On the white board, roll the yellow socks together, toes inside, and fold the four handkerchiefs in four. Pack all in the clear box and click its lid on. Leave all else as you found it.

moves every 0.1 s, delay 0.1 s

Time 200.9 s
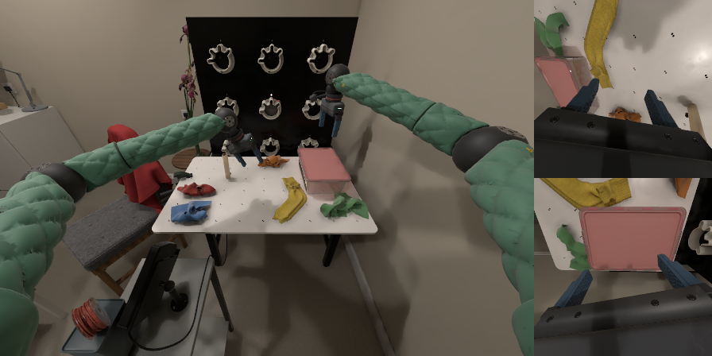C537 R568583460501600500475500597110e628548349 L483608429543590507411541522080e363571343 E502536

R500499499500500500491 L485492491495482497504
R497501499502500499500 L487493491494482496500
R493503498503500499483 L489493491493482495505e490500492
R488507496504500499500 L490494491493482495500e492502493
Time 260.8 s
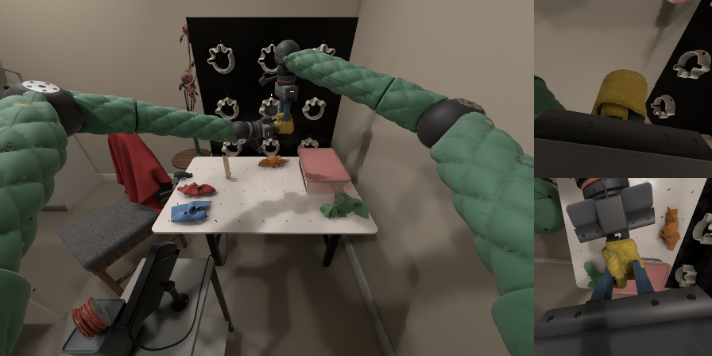C537 R517565446500600500469500595040e606536358 L525572449595498532468507595004e382527353 E502536

R499498505
R499498506500500500510
R498498507
R497498507500500500510
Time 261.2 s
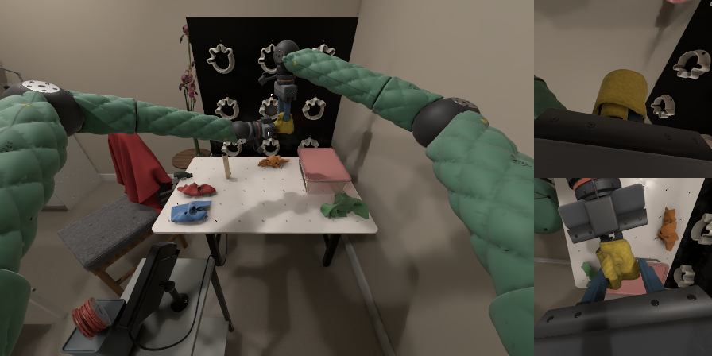C537 R517565449500600500469500595050e603535359 L525572449595498532468507595004e382527353 E502536

R497498508
R498498508501500500503
R497498510
R497498511501500500503
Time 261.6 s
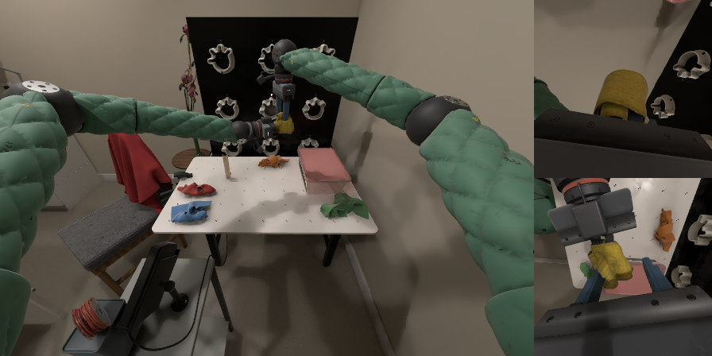C537 R515564453500600500469500595063e599535360 L525572449595498532468507595004e382527353 E502536

R496499512500500500500
R496499513500500500503
R496500513
R497500511
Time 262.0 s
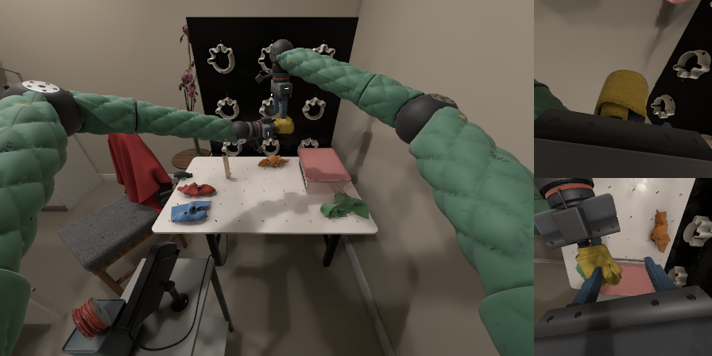C537 R513565459500600499469501595070e592534361 L525572448595498532468507595004e382527353 E502536

R498502509
R498503508 L501498499501500500500
R498506507 L501499499
R499507507
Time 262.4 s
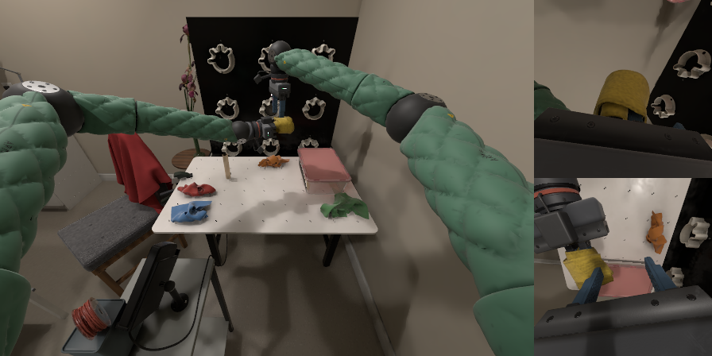C537 R512566463500600500469501595070e587534362 L525572449595498532468507595004e382527353 E502536

R499506505
R499504503
L501498498
hold
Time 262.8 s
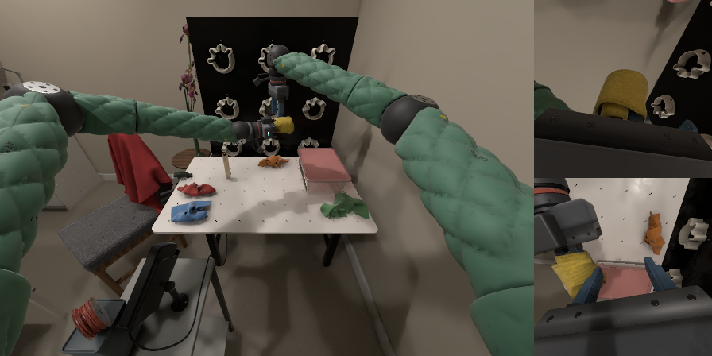C537 R511569465500600500469500595070e585535363 L525572448595498532468507595004e382527353 E502536

hold
hold
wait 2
R501492500500500500503
R500486501500500500505
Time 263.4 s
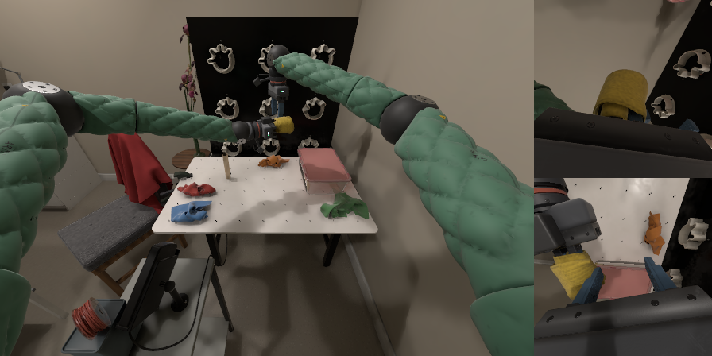C537 R511568465501600500469500595070e585535363 L525572448595498532468507595004e382527353 E502536

R499481501
R500481500500500501505
R505485496
R511491489500500500505
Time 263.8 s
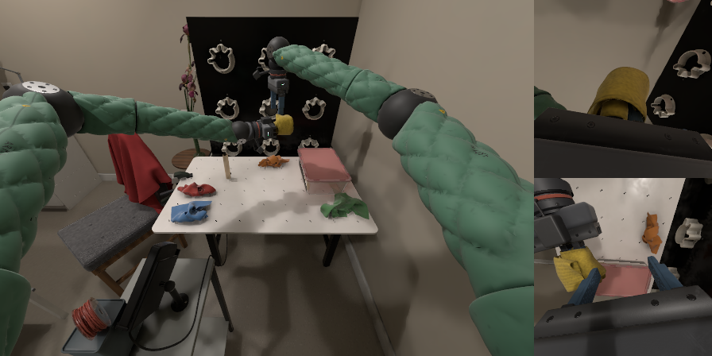C537 R512561465500600500469500595085e584531363 L525572448595498532468507595004e382527353 E502536

R518494481
R523494475500500500505
R525495471
R524496472500500500505
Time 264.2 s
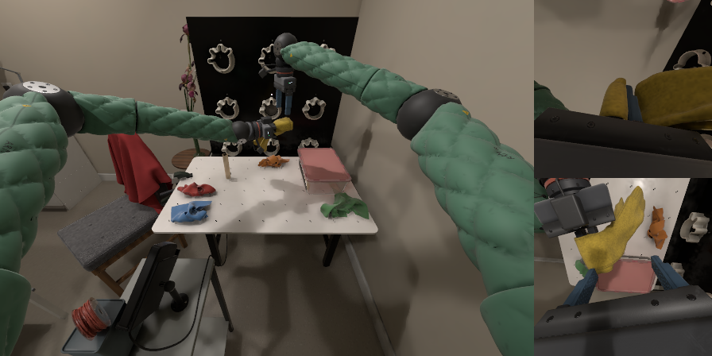C537 R519560457500600500469500595090e598532359 L525572448595498532468507595004e382527353 E502536

R520497477
R515498483
R508503490
R505510496
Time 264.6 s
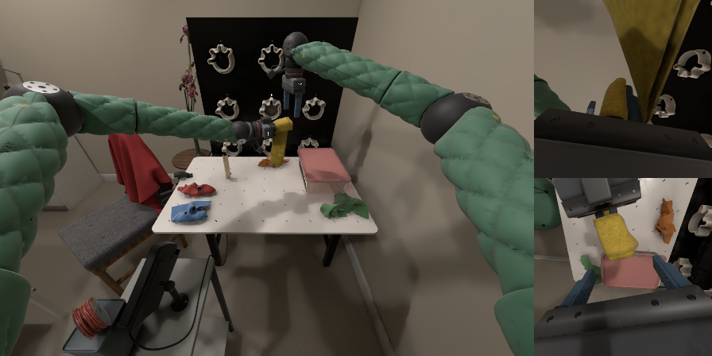C537 R526560450500600500469500595095e608533357 L525572449595498532468507595004e382527354 E502536

R502519498
R502524498
R502527498
R502526498
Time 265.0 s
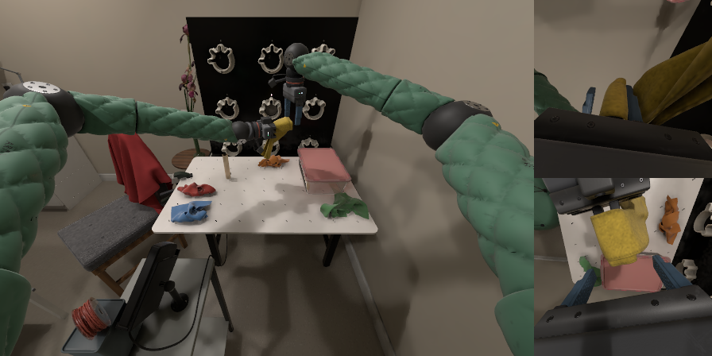C537 R526571450501600500469500595095e610538356 L525572449595498532468507595004e382527353 E502536

R502521498
R501514499
R500507499
hold
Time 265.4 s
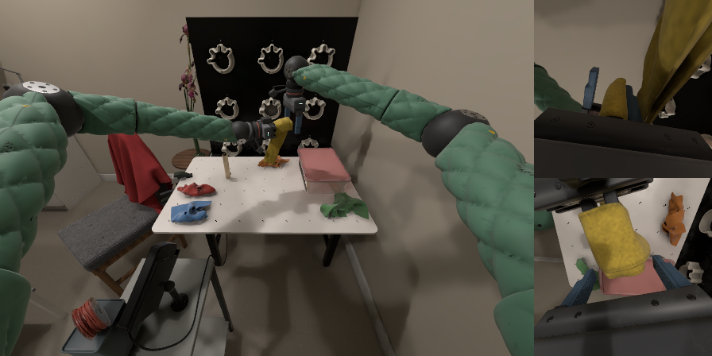C537 R527577450500600500469500595095e611542356 L525572449595498532468507595004e382527353 E502536

hold
hold
hold
hold
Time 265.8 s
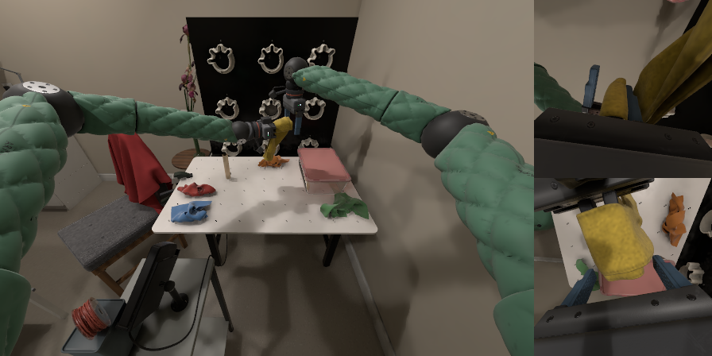C537 R527577450501600500469500595095e611542356 L525572449595498532468507595004e382527353 E502536

hold
hold
hold
hold
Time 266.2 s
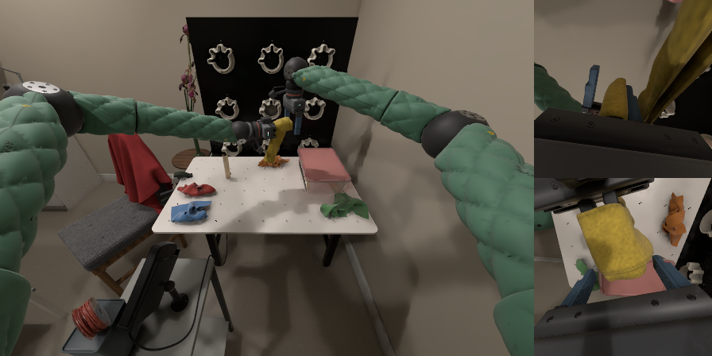C537 R527577450501600500469500595095e611542356 L525572449595498532468507595004e382527353 E502536

hold
hold
hold
hold
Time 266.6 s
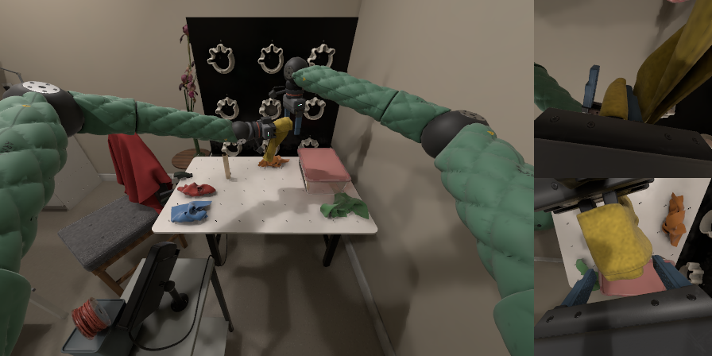C537 R527577450501600500469500595095e611542356 L525572449595498532468507595004e382527353 E502536

hold
hold
hold
hold
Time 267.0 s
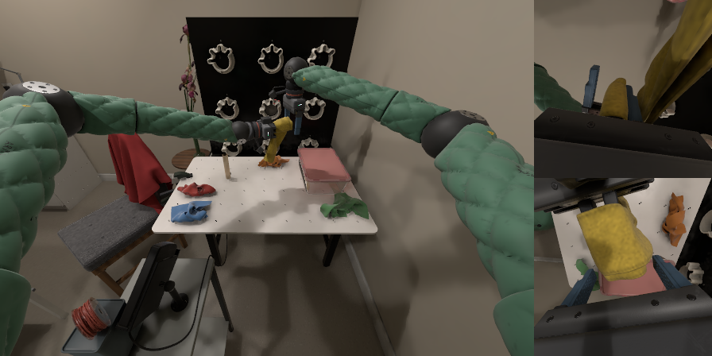C537 R527577450501600500469500595095e611542356 L525572449595498532468507595004e382527353 E502536

hold
hold
hold
hold
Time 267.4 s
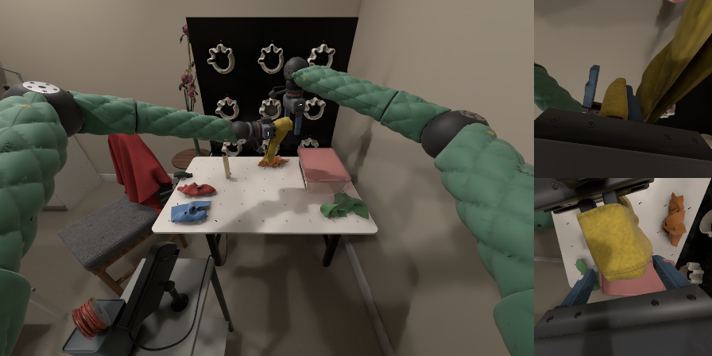C537 R527577450501600500469500595095e611542356 L525572449595498532468507595004e382527353 E502536

hold
hold
hold
hold
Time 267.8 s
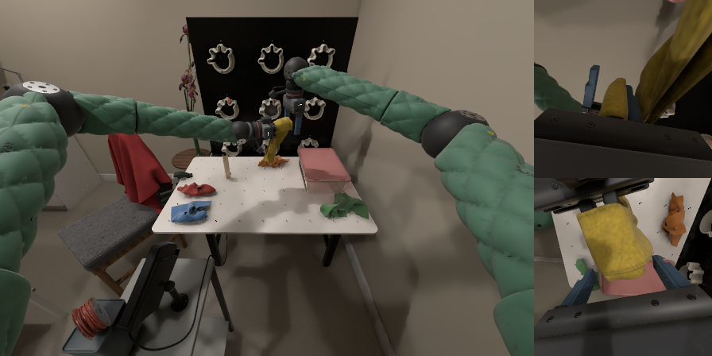C537 R527577450501600500469500595095e611542356 L525572449595498532468507595004e382527353 E502536

hold
hold
R504492500500500501495
R508485501500500501490
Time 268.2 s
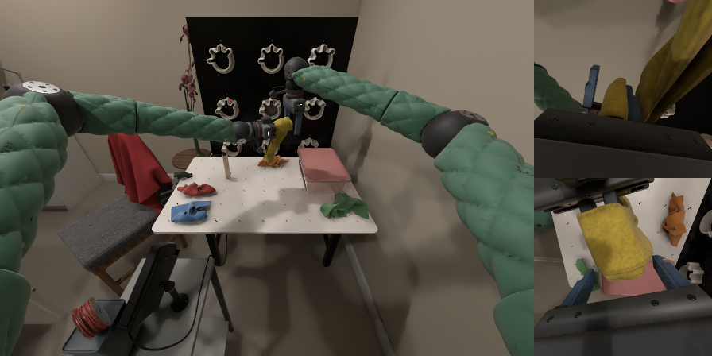C537 R527576450500600500469500595095e611542356 L525572449595498532468507595004e382527353 E502536

R513476503
R516473504500500500495
R517475504
R515480502500500500496 L501499499499500500500
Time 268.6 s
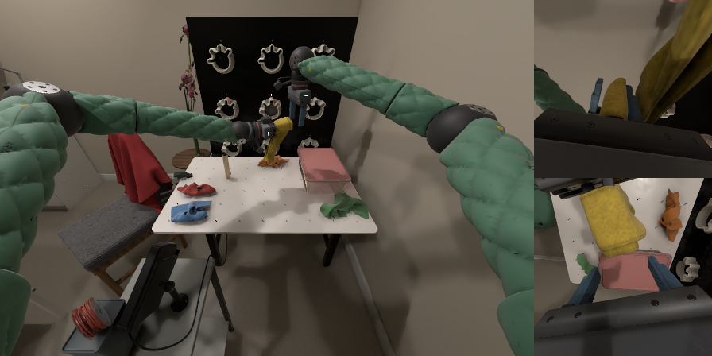C537 R533566452500600500468500595076e612537355 L525572449595498532468507595004e382527353 E502536

R513489500 L500500499493499499500
R512496498500500500497 L500500498487498497500
R511500497 L499502497484498497500
R509501496500500500496 L498503496484498496500e509495503
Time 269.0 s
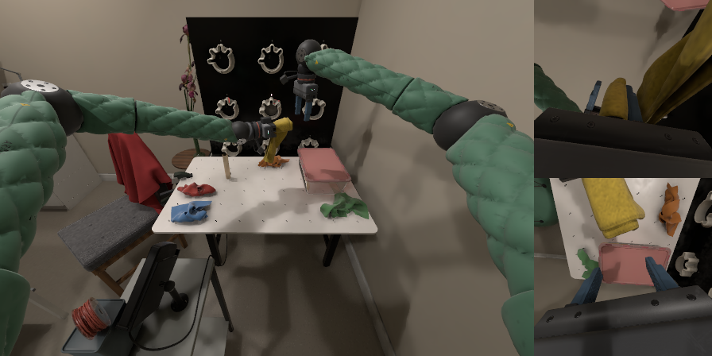C537 R538565452500600500469500595073e615536354 L525573448594500534467522592004e382526353 E502536

R509501496 L498504496484498496500
R509502495500500500496 L497506496483497496500
R510503495 L496507496483497497500
R509504495500500500496 L496508495483498497500
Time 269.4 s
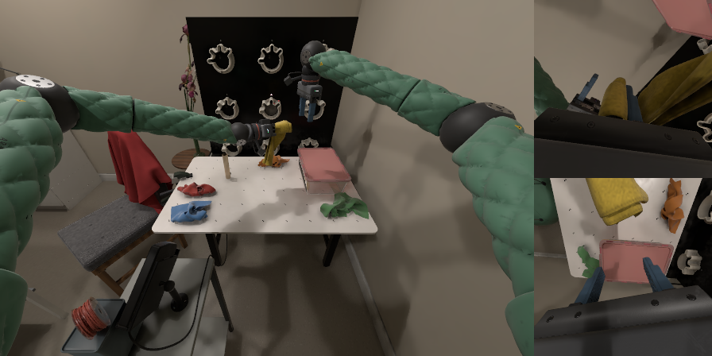C537 R541566451500600500469500595065e618537353 L523575447593503537466544583004e381524352 E502536

R508504495 L496508494483498497500
R507504495500500500497 L496509494482498496500
R507504495 L495509494482497496500
R506504495500500500496 L496509494483497497500
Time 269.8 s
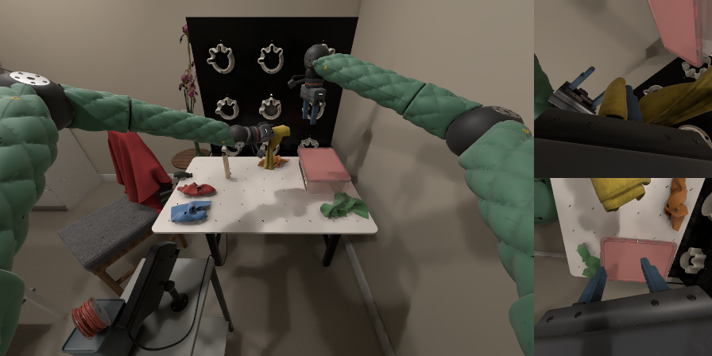C537 R545569449500600500469500595054e622539351 L521580445592508539466567566004e380522351 E502536

R505503495 L496509494483498497500e510495504
R503503495500500500496 L497509494483498496500e512492504
R502504496 L497509494483497496500e512492504
R501505496 L497508494483497496500e511495504
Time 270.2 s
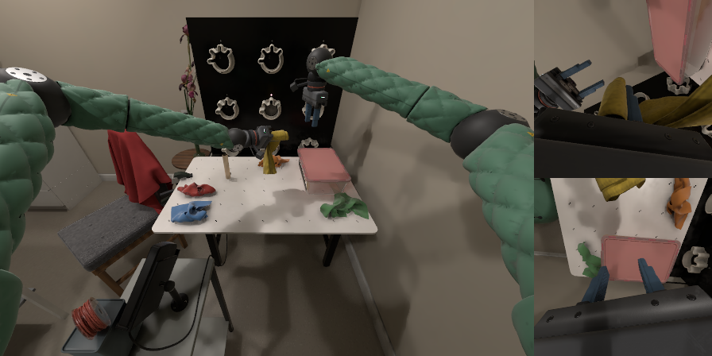C537 R546571448500600500469500595050e624540350 L520584444591512539468581549004e380520351 E502536

R501504496 L497507495483497496500e505505504
R500504495 L497507495482496496500e500515504
R499505495500499500500 L497507495483495495500e501513504
R499506495 L498506495483494495500
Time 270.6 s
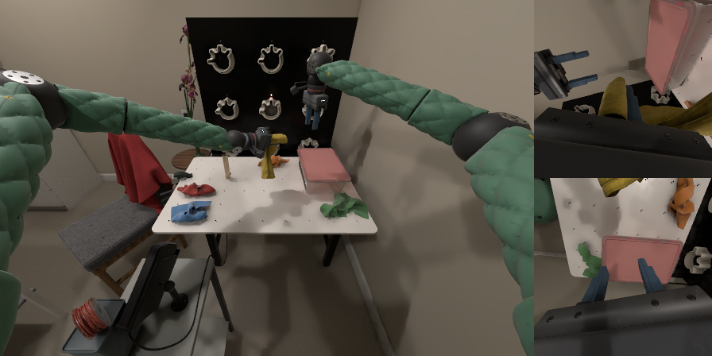C537 R546574447500600500468500595050e625541350 L519588442590516541472593523004e377523350 E502536

R499506495 L499506495482494495500
R500506495501499500497 L499506495482495495500
R500506495 L499506494483495495500
R500506495500499500500 L499506494483495495500
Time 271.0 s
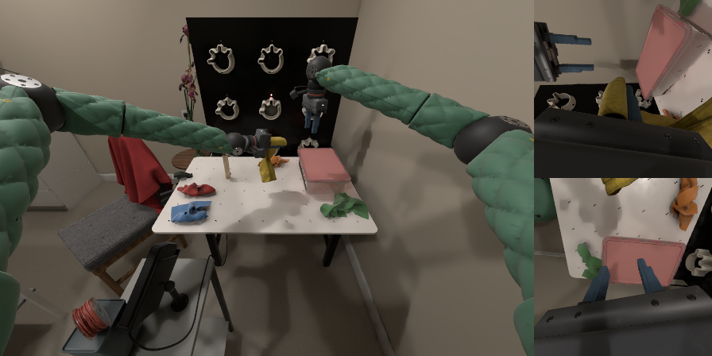C537 R546577445500600500467500594047e627543349 L518590441588520543477597501004e376523350 E502536

R499506495 L498507494482494495500e510499505
R499506495500499500500 L498507495482494495500e509497504
R499505495500499500500 L499507495483494495500e510498505
R500505495500499500500 L499507495483495495500
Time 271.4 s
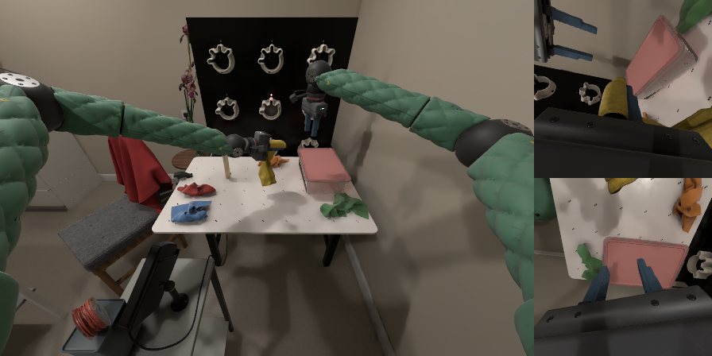C537 R546579444500600500466500594047e628545349 L517593440586525544486596475004e376523350 E502536

R500504496500499500500 L499508495483495495500
R500504497500499500500 L499509495482495495500
R499502497500499500500 L499509495482494495500
L498509497483494495500
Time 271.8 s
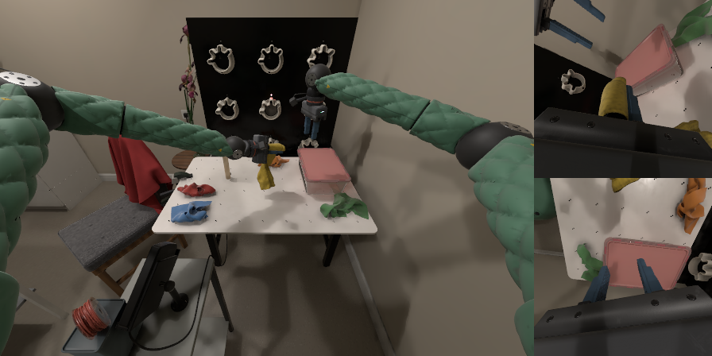C537 R545582443500600500464500593047e628546348 L516597439585529543495587451004e377522350 E502536

L497511499484494494500e514499507
L497512501485494494500
L496513504485493494500
L494514507485493494500
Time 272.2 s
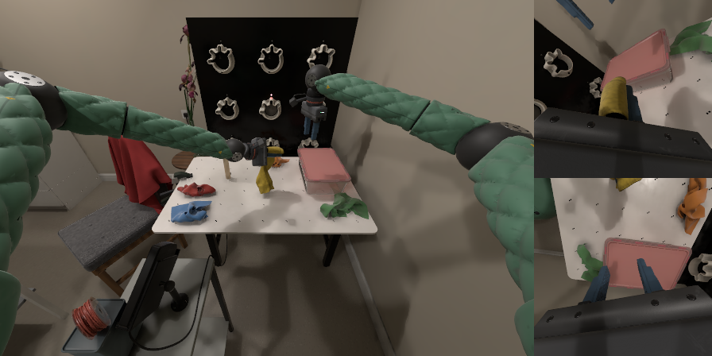C537 R545582443500600500464500593047e629546348 L515602441584532544507574433004e378522351 E502536

L493515510486493493500
L492516512485493493500
L492516513485493493500e518506510
L492515514486493493500e515509509
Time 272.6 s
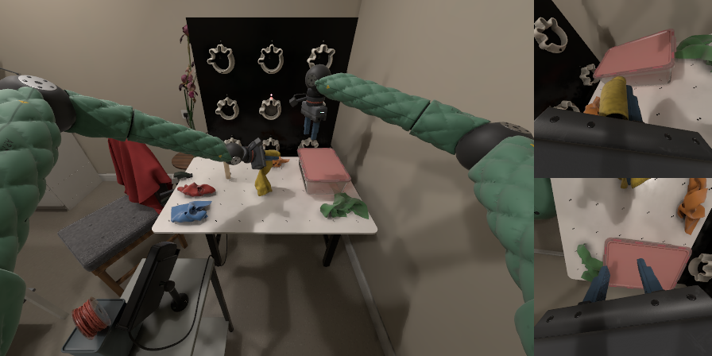C537 R545581443500600500464500593047e629546348 L511610447583533545522555419004e381524352 E502536

L492516513486493493500e514515510
L492514513486493493500e515513510
L492515513487494494500e516513510
L492514513488495494500e517512510
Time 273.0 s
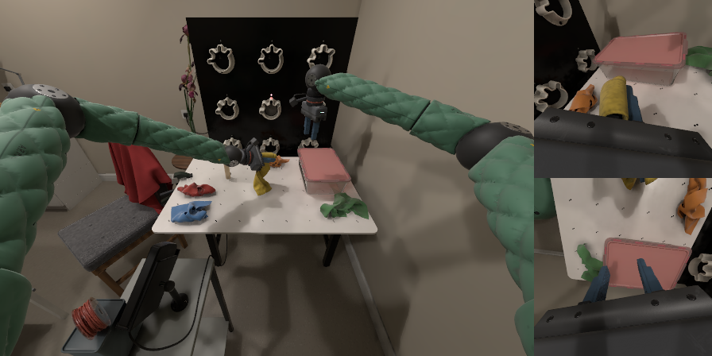C537 R545582443500600500464500593047e629546348 L508616452582534546532538414004e382529354 E502536

L491515514489495495500e518511510
L491514515490495495500e518512510
L491514515490495494500e518513510
L491513515490495494500e518514510
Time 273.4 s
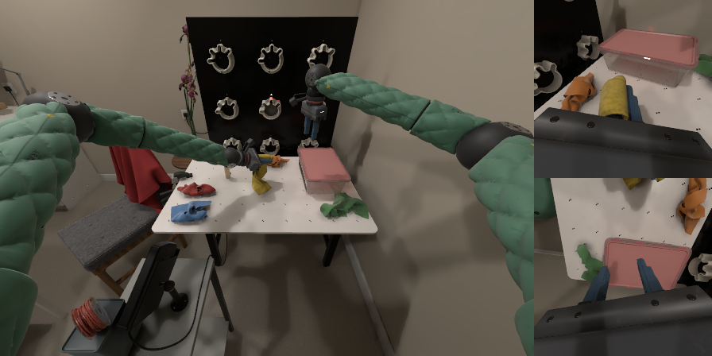C537 R545581443500600500464500593047e629546348 L504623459582534546541520411004e385533356 E502536

L493512513490496494500e517515509
L494510511490496494500e516514508
L495507508490495494500e517511509
L496504505491495495500e514509507
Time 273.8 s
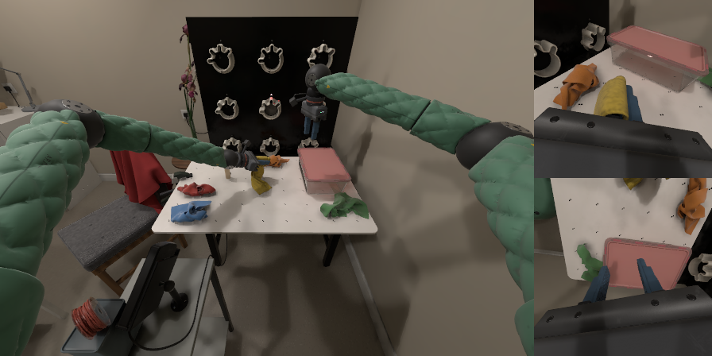C537 R545581443500600500464500593047e629546348 L502627464582534546547506412004e387537357 E502536

L498501501494497497500e513508507
hold
R500498499
L500499499
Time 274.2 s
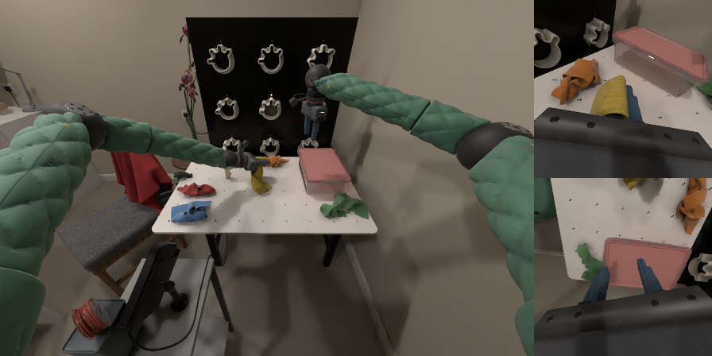C537 R545582443500600500464500593047e629546348 L501628465582534546549500413004e387538357 E502536

L500499499
hold
L499499499
R499498498 L499499499
hold
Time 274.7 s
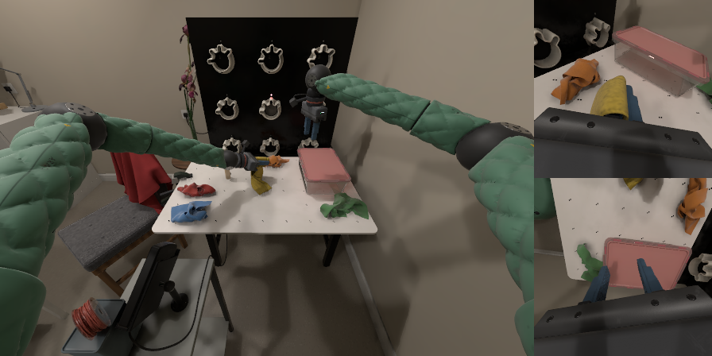C537 R545582443500600500464500593047e629546348 L501628465582534546549500413004e387538357 E502536

hold
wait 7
R497502498500498500500 L500501500499499501500
R494506497500496500500 L500503502498498502500
R488512496500496500500 L501506505498497502500
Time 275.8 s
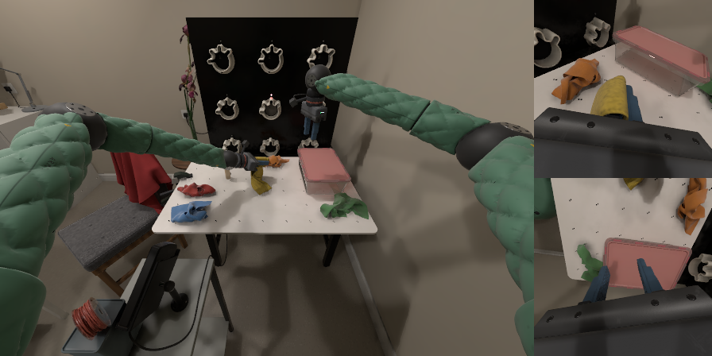C537 R545583442500600500462500593047e628547348 L501629465581535546550500413004e388538358 E502536

R484516495500496500500 L501509507498497502500
R479522494500496500500 L502512509498497503500
R476526492500495500500 L502513512499497503500
R474528491500496500500 L502514512499497503500
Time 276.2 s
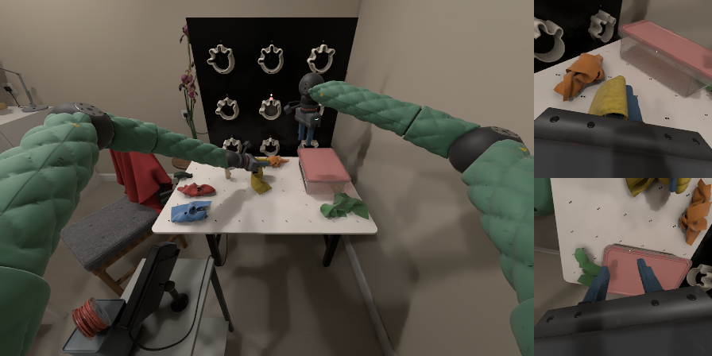C537 R538591441500600500457500590047e625551350 L501633469578540548553500415004e393539360 E502536

R473528492500496500500 L502514512498497503500e524516509
R474527492500496500500 L502513512498496503500
R474527492501496500500 L501515511498496502500
R477524493501496500500 L503512510498497502500
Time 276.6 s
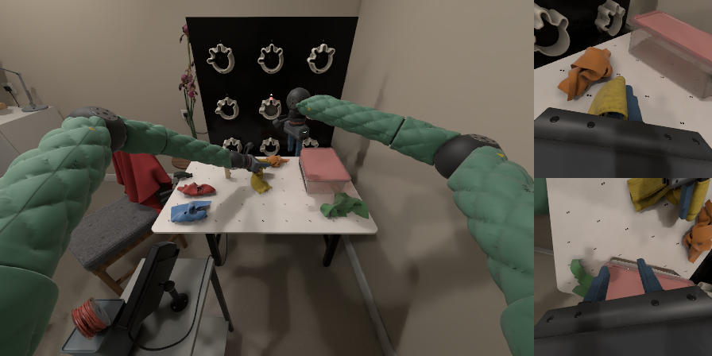C537 R527602438500600500452501588047e620556353 L502639475574544551556500417004e398543362 E502536

R482521493500496500500 L502510509498497503500
R487514495500495501500 L501506506499497503500
R491508496500496501500 L500505503499497503500
R496502498500498500500
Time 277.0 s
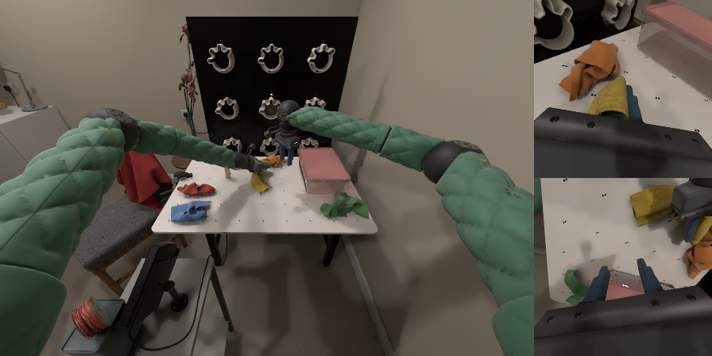C537 R520610436500600500446500584047e617560354 L503643478571547552559500419004e403543364 E502536

R498500498500499500500
L499499498500499500500
hold
hold
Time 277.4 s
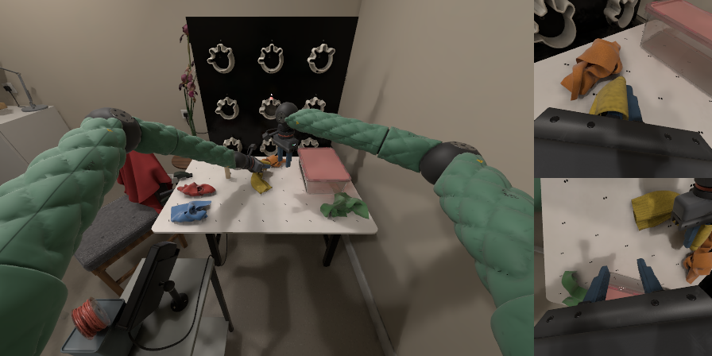C537 R519611435500600500445500584047e617560354 L503643479570548553560500420004e403543364 E502536

R500499499501507503500
R498499499501514507500
R498500499501517508500
R497501499502517508500
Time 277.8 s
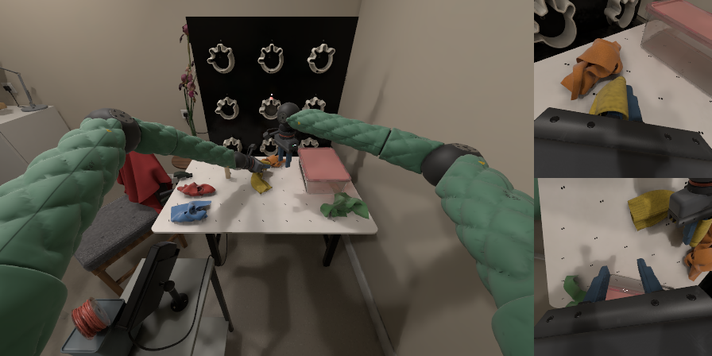C537 R519611435494600501456496590047e619563352 L503644479570548553560500420004e403543364 E502536

R495502499502516509500
R495503498502516509500
R495505498501517509500
R494504498502517508500
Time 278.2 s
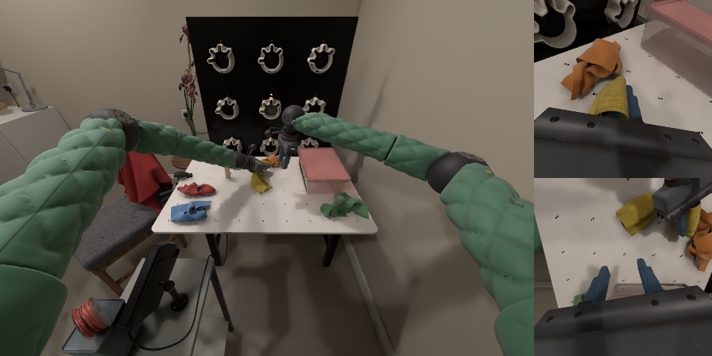C537 R517613435483598506479490597047e624568350 L503644479570548553560500420004e403543364 E502536

R494505498502517508500
R494506498502517509500
R494506498502517509500
R493508498501516508500
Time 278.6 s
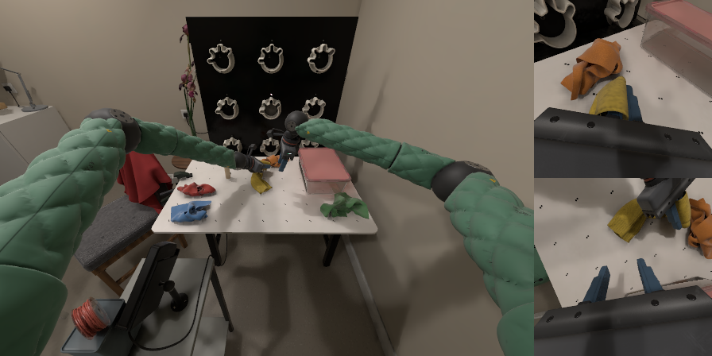C537 R515616435474596513504487599047e627573347 L503644479570548553560500420004e403543364 E502536

R492508498501516508500
R493509498502517509500e501515496
R493509498502517509500
R493509498502517509500 L500499498
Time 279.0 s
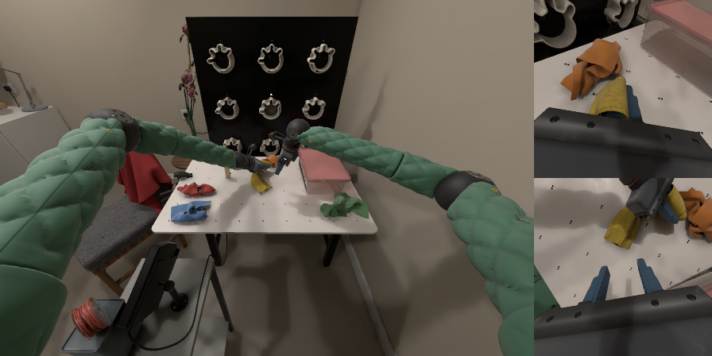C537 R512620435467592522529487595047e630578344 L503644479570548553560500420004e403543364 E502536

R492510498502516508500
R492510499502517508500
R491510500502517508500
R491511500502517509500
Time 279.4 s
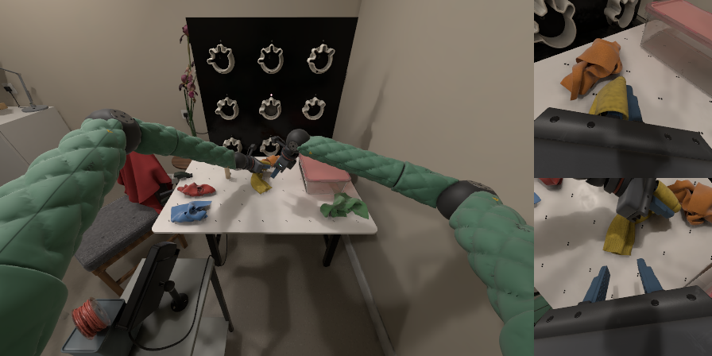C537 R509625435463587533553490585047e631585342 L503644479570548553560500420004e403543364 E502536

R492511500502516509500
R492513500501517508500
R491512501502517508500
R491512502502516508500
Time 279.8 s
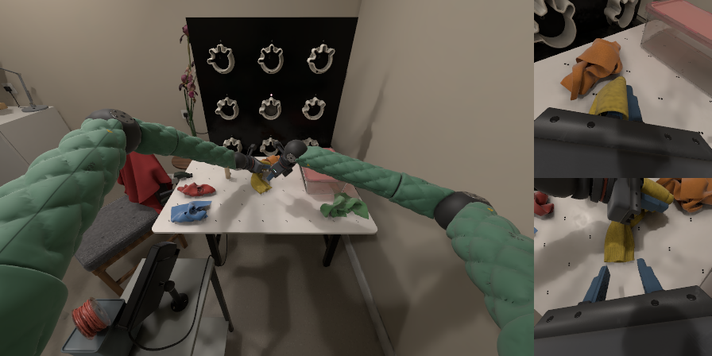C537 R505630435462582543572496569047e630593340 L503644479570548553560501420004e403543364 E502536

R489516505501510505500
R486520509
R483526513
R482526516
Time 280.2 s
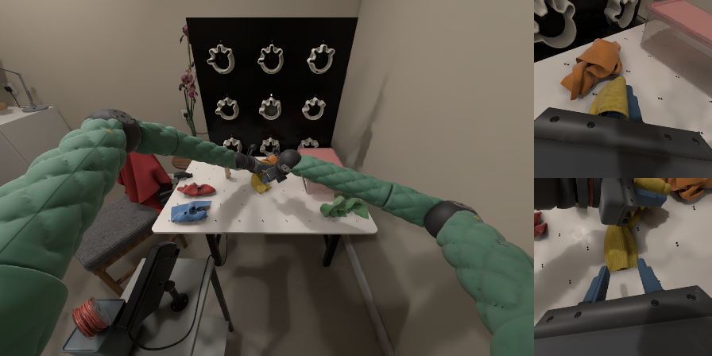C537 R501638438463579549580500560047e624599341 L503644479570548553560500420004e403543364 E502536

R484522515e474510509
R489515511e480506508
R495507505
hold
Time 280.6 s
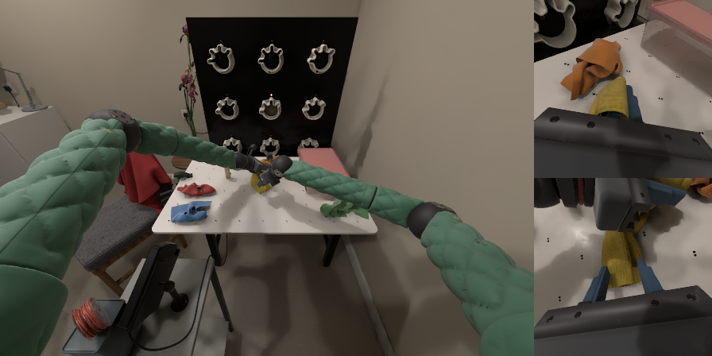C537 R495647444463579549580500560047e618602343 L503644479570548553560500420004e403543364 E502536

R500498499
hold
hold
hold
R500500499
